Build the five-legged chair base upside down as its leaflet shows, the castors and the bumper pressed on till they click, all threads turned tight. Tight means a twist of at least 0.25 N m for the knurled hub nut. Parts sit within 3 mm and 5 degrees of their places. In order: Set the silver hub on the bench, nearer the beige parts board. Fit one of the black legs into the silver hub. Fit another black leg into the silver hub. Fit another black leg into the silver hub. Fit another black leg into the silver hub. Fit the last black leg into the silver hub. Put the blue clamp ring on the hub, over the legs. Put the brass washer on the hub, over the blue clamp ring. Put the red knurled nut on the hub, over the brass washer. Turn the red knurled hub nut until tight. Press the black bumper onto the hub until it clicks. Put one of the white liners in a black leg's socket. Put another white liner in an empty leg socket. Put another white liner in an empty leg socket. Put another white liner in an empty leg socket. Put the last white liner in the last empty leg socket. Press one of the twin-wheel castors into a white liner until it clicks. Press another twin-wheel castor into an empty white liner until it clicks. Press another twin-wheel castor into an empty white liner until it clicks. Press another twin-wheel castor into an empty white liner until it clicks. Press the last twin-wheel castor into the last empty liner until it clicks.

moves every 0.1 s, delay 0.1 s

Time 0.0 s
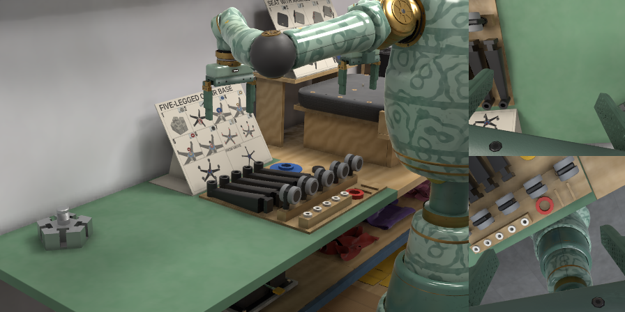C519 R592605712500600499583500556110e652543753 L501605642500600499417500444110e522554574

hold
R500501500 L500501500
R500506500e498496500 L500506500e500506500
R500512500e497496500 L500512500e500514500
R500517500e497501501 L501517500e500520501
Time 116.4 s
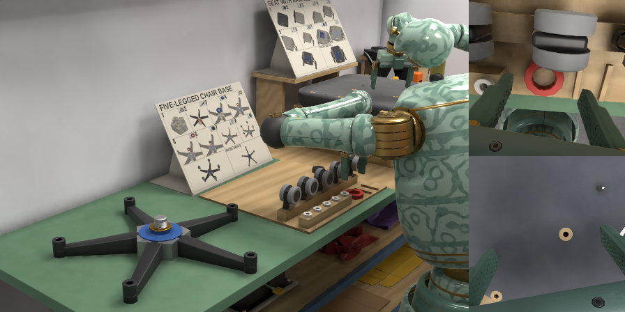C519 R635621793498597522599500510110e707582782 L594671706500600500575500566070e532624669

L502519497e503521496
L500520499
L499518500
L500513500
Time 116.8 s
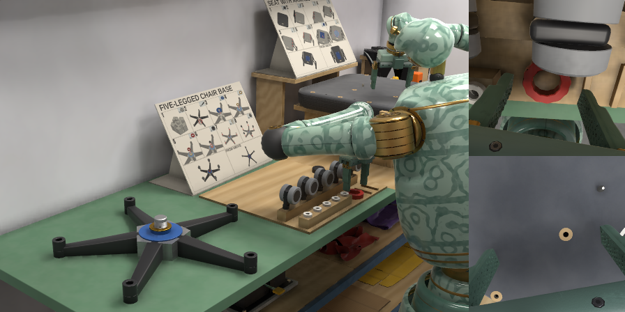C519 R635620793498597522599500510110e707582782 L595680705500600500575500566070e533633667

L500507500
L501503499
hold
hold
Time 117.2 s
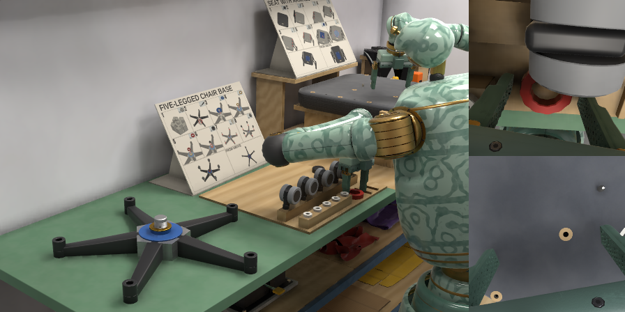C519 R635620793498597522599500510110e707582782 L595682705500600501575500566070e533634667

L500500499500500500460
L500500499500500500460
L500500500500500500460
L500500500500500500490
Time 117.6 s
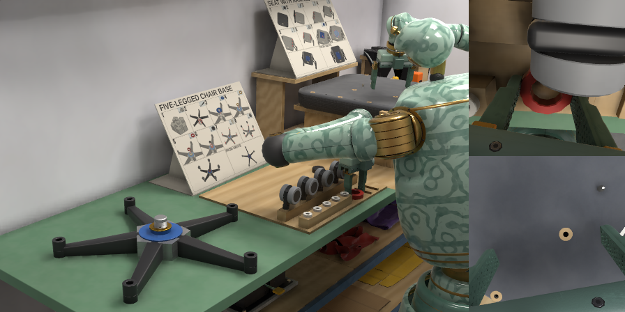C519 R635621793498597522599500510110e707582782 L595682705500600501575499566053e533634666

L500493500500500500490
L500481500500500500490
L500466500
L499452500500498500500
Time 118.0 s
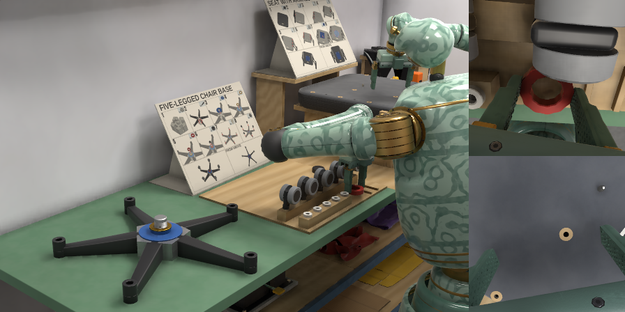C519 R635621793498597522599500510110e707582782 L594675705500600501575499566053e532627668

L494444499500493500500e494450500
L486442498500487500500e492448490
L472453496499475500500e486456474
L455472493499459499500
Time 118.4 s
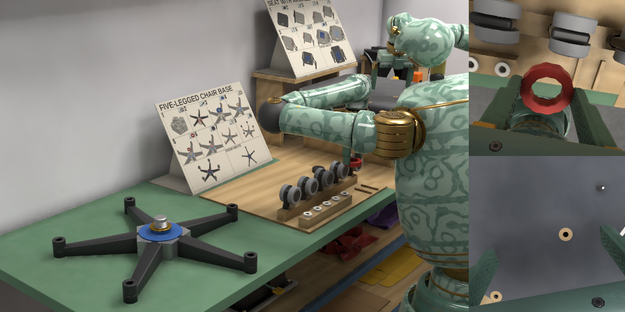C519 R635621793498597522599500510110e707582782 L588653705500600501560500580053e528606663

L444489491500448499500
L440497488500445500500
L440498487500444500500
L442499485500444500500
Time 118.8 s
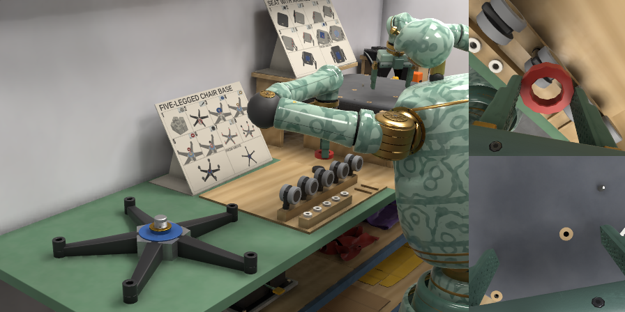C519 R635621793497597522599500510110e707582782 L563650700501600501485499599053e522600640

L443499483499444500500
L444499481499444501500
L445499479500444501500
L446500477500444500500
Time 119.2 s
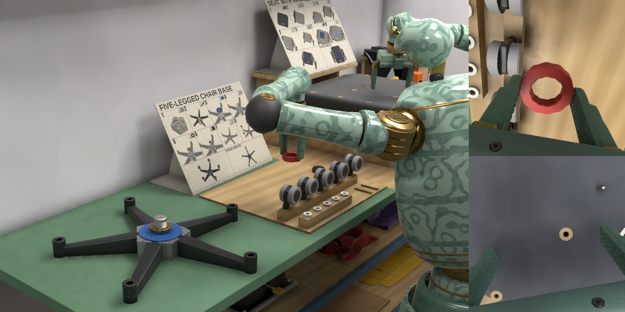C519 R635621793497597522599500510110e707582782 L539650693500600500417500555053e521598622

L448500476500445500500
L448500474499444500500
L450500472499444500500
L450499470500444500500
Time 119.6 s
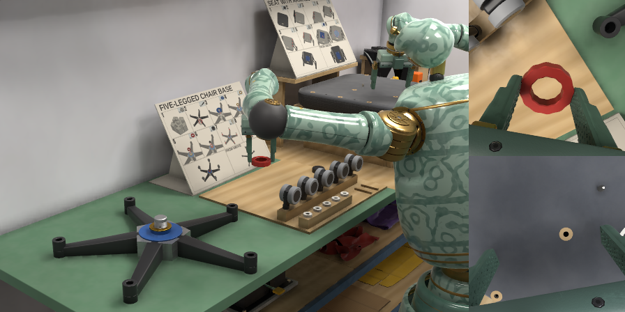C519 R635621793497597522599500510110e707582782 L517650682501600500403501476053e523598609

L452499468500444500500
L454500466499445500500
L454500464499444500500
L456500463499445500500
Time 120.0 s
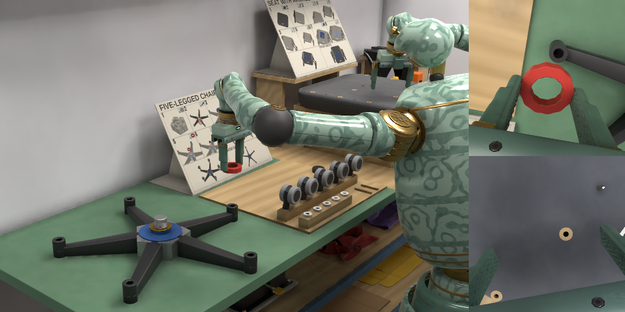C519 R635621793497597522599500510110e707582782 L497650668501600500452501412053e526599601

L457500461499444501500
L458500459499444501500
L458500457500444500500
L460500455500445500500
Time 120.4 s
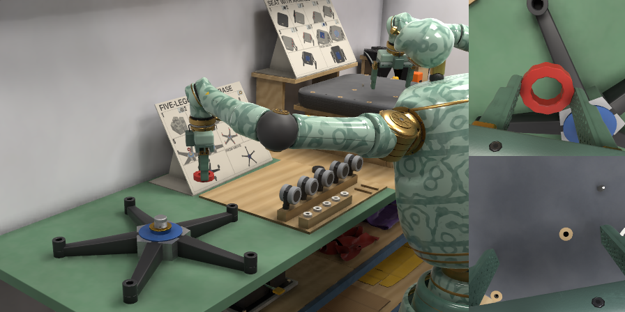C519 R635621793497597522599500510110e707582782 L479650651501600501532500405053e527600597

L461500453499444500500
L463500451499444500500e500497502
L466505453499448501500e499498503
L471515458499455501500e497505506
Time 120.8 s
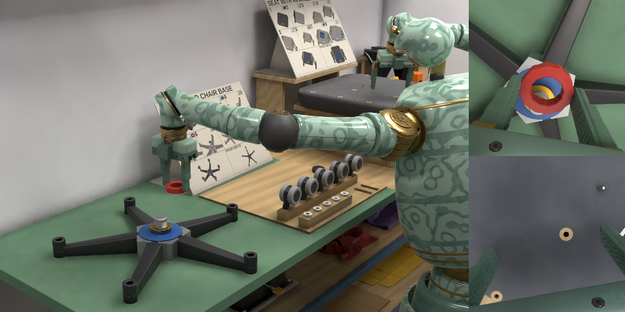C519 R635620793497597523599500510110e707582782 L463651631501600501591500458053e527600597

L479523470499468501500
L489524485499484501500
L497517495
hold
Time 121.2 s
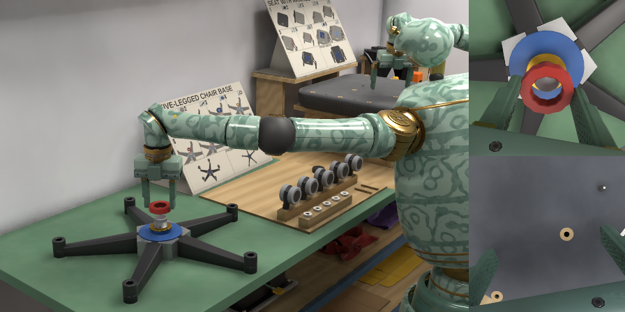C519 R635620793498597522599500510110e707582782 L457660623500600500599500487053e526604599

L500501500500500500500
hold
hold
L501501499
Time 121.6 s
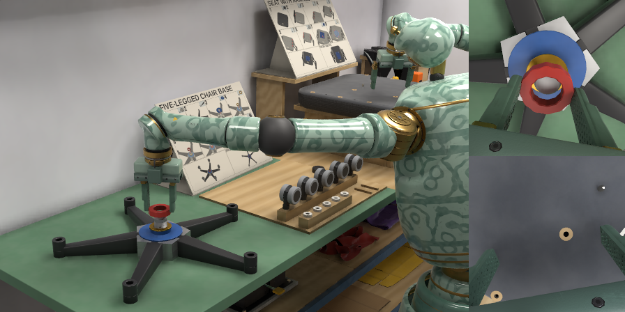C519 R635621793498597522599500510110e707582782 L457661623500600500599500487053e526604599

L502503499
L501504499
L501504499
L500505499
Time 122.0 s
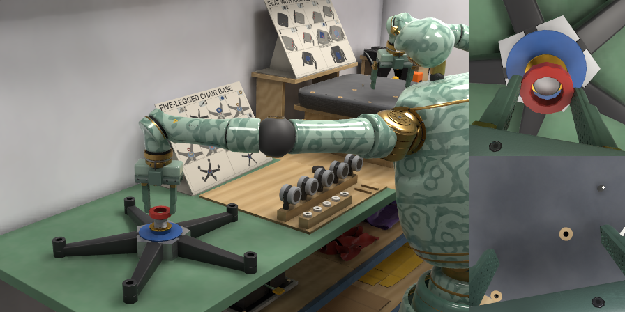C519 R635621793498597522599500510110e707582782 L458662623500600500599500487053e526604598

L500507499
L500508500
L501508500
L501506500
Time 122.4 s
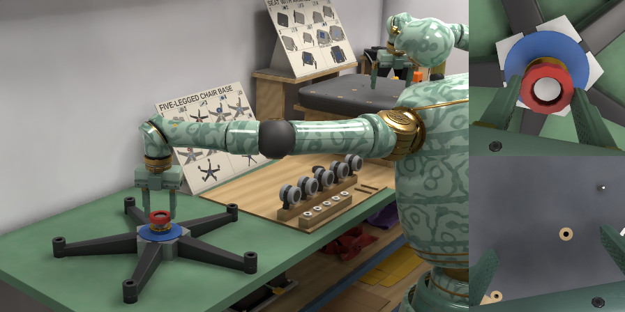C519 R635621793498597522599500510110e707582782 L458666623500600500599500487053e526606598

L500505500
L500504500
L501503500
hold
